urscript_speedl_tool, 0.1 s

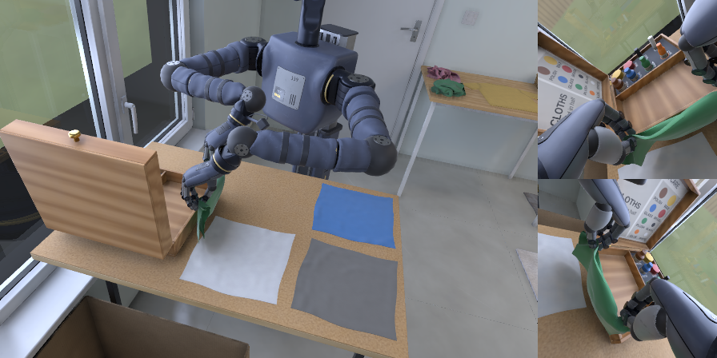R -90 609 899, 0 100 0, -88 0 -48, 0, tips 14 50 120, 19 56 126, 3 57 125, -13 50 122, -28 52 109. L -122 610 736, 0 100 -5, 99 0 -13, 0, tips 16 -41 123, 22 -57 125, 4 -56 125, -13 -51 122, -27 -54 110. Base. Camera 1569, 5 58 81, 100 -9 0

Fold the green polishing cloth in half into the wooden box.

speedl(in_tool([0.000, 0.016, 0.026, 0.00, 0.00, 0.15]), a=5) # right
rq_move(255) # right
set_thumb([0.000, 0.000, 0.000]) # right
set_index([0.000, 0.000, 0.000]) # right
set_middle([0.000, 0.000, 0.000]) # right
set_ring([0.000, 0.000, 0.000]) # right
set_little([0.000, 0.000, 0.000]) # right
speedl(in_tool([-0.014, -0.045, 0.024, 0.04, 0.02, 0.15]), a=5) # left
rq_move(255) # left
set_thumb([0.000, 0.000, 0.000]) # left
set_index([0.000, 0.000, 0.000]) # left
set_middle([0.000, 0.000, 0.000]) # left
set_ring([0.000, 0.000, 0.000]) # left
set_little([0.000, 0.000, 0.000]) # left
set_base([0.000, 0.000, 0.00])
